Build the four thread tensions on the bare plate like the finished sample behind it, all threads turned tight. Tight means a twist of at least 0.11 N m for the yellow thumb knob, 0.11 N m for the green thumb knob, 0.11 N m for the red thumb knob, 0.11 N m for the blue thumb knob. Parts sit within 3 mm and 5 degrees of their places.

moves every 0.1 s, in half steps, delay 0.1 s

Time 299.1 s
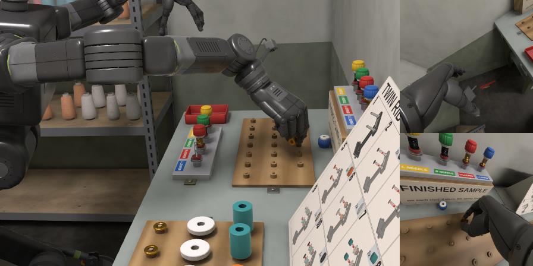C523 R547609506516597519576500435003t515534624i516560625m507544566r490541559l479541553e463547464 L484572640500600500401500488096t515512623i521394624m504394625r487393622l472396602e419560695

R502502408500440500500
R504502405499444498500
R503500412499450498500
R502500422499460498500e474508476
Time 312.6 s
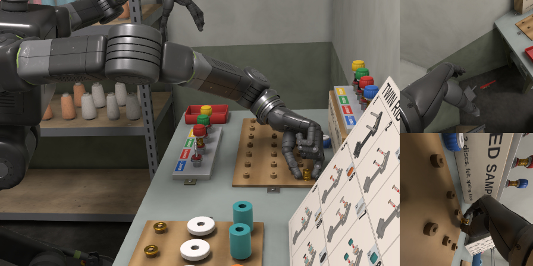C523 R548616480495568427599493486008t513530624i515564626m507543568r490542561l478540555e470549475 L484572640500600500401500488096t515512623i521394624m504394625r487393622l472396602e419560695

Rt503494500i500501500m500500502r500499503l501499503
Rm500500502l500500502
Rm500500502r500500502
Rt503499501l500500501
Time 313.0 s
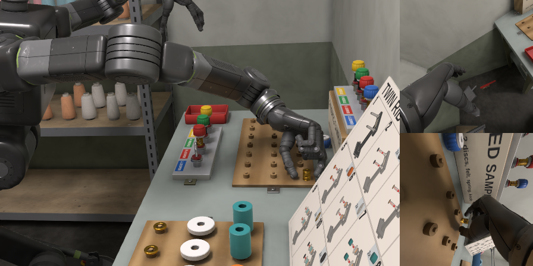C523 R548616480495568427599493486017t514523624i515568625m507544572r490540565l479539559e470549475 L484572640500600500401500488096t515512623i521394624m504394625r487393622l472396602e419560695

Rm500500502
Rt504500501
Rt504500501
R498490499t504500501
R498476499t504501501
R499450498
R500426500t499502499
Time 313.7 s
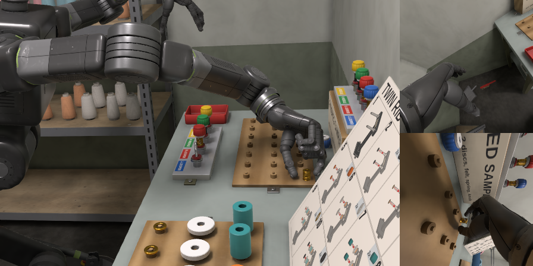C523 R548615480494568427599493486017t517524625i515568625m507543574r490540566l479539560e470548475 L484573640500600500401500488096t515512623i521394624m504394625r487393622l472396602e419560695

R498408501t498501499
R498402501t497501499
R498410499
R498426499
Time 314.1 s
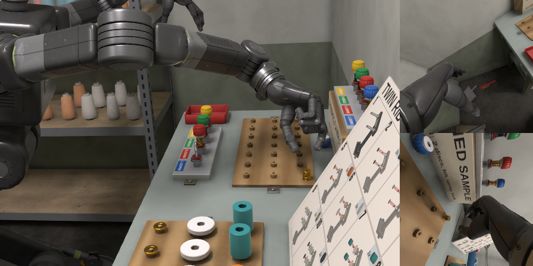C523 R548599480495568427599492486015t516526624i515568625m507543574r490540566l479539560e467541473 L484572640500600500401500488096t515512623i521394624m504394625r487393622l472396602e419560695

R498448499
R498464501
R498480501
R498488501
